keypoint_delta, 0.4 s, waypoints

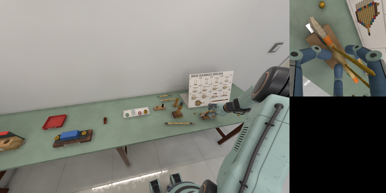R 535 630 471, -4 88 47, 76 -28 59, 29, tips 0 -21 132, 22 12 147, -17 12 132. Base. Camera 698, 0 70 72, 100 0 0

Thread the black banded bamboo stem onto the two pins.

R502486488497501497503499503t500500501i500500500m500500500 B500500500
